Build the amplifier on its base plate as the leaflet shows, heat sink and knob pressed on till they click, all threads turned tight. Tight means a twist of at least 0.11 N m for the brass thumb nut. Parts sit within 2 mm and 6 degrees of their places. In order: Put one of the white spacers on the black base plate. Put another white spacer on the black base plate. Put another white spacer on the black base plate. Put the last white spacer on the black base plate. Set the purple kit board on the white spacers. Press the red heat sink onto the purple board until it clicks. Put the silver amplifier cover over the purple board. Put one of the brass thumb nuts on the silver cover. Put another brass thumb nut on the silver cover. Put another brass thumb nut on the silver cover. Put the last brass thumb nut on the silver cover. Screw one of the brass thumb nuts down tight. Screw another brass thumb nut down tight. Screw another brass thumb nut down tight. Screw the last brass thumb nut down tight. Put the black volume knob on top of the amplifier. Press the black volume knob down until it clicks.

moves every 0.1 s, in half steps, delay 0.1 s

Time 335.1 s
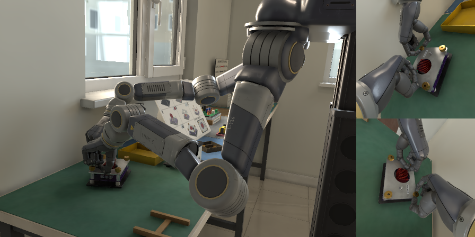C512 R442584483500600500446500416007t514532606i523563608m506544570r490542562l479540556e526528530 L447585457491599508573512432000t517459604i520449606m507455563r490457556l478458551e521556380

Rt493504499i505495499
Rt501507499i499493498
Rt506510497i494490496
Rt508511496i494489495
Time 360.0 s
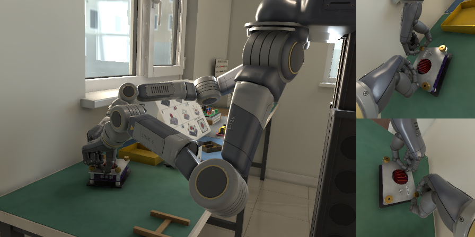C512 R442584483500600499441499419010t518529606i518565608m507544574r490540566l479539559e527528532 L447585457491599508573512432000t517459604i520449606m507455563r490457556l478458551e521556380

hold
R500500500
hold
hold
hold
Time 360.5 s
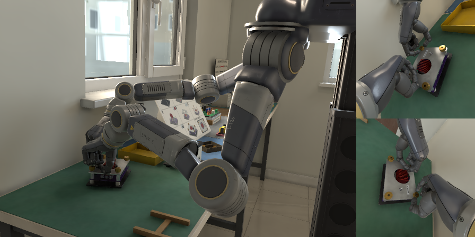C512 R442584483500600499445499417010t518529606i518565608m507544574r490540566l479539559e526527531 L447585457491599508573512432000t517459604i520449606m507455563r490457556l478458551e521556380

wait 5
Rt500505500i500495500
hold
Ri501495500
Rt500497500i501495500
Rt500500499i500497499
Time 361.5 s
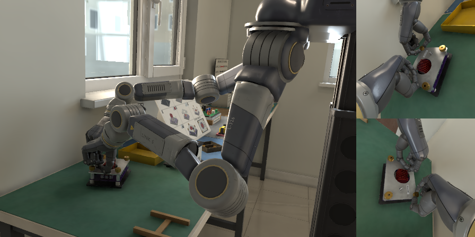C512 R442584483500600499445499417005t517533607i518561608m507544574r490540566l479539559e526527531 L447585457491599508573512432000t517459604i520449606m507455563r490457556l478458551e521556380

Rt501509495i502491494m500500498r500501498l500500498
Rt502517491i503485489m500500497r500500497
Rt502518490i504483488m500500497r500500497l501500497
Rt502518491i503482489m500500497r500500497
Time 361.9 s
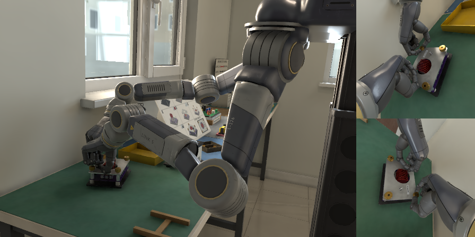C512 R442584483500600499445500417002t518534605i519558607m507544572r490540564l479539558e526527531 L447585457491599508573512432000t517459604i520449606m507455563r490457556l478458551e521556380

Rt502518491m500500497r500500497l501501498
Rt502518490m500500497r500500497l500500498
Ri504482489m500500497r500500497l500500498
hold
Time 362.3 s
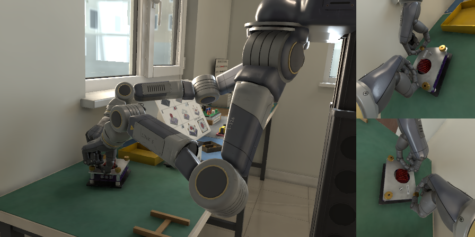C512 R442584483500600499445499417002t518535605i518558607m507544568r490540560l479539555e526527531 L447585457491599508573512432000t517459604i520449606m507455563r490457556l478458551e521556380

R500500500500504500500m500500497r500501497l500501498
R500500500500516500500
R500500500500524500500
R500500500500526500500m500501498r500501499l500501499e510502522
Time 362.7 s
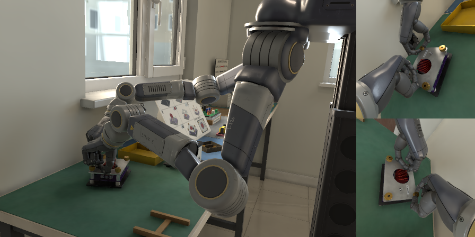C512 R442584483500600499438499421001t518535606i518558607m507544565r490541557l478540552e528529533 L447585457491599508573512432000t517459604i520449606m507455563r490457556l478458551e521556380

R500500500500522500500
hold
Rr500501499l500501499
hold
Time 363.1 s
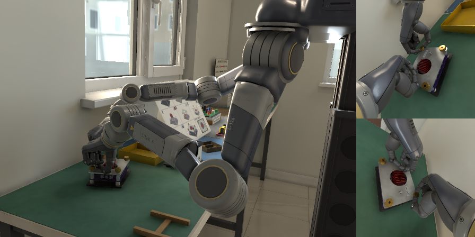C512 R442584483500600499429499429002t516534606i518558607m507545563r490542556l478542551e528529536 L447585457491599508573512432000t517459604i520449606m507455563r490457556l478458551e521557380

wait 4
R500500502
hold
hold
R500500502500512500500
R500500502500524500500
R500500502500528500500
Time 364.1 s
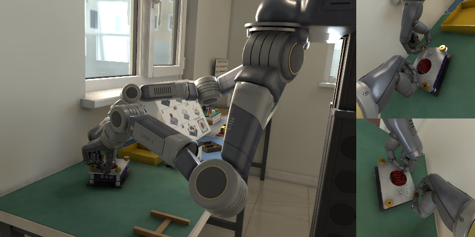C512 R442584483500600499425499434002t516535605i518558607m507545563r490542556l478542551e529529537 L447585457491599508573512432000t517459604i520449606m507455563r490457556l478458551e521557380

R500500502500526500500
R500498502502516500500
hold
R498500502500502500500
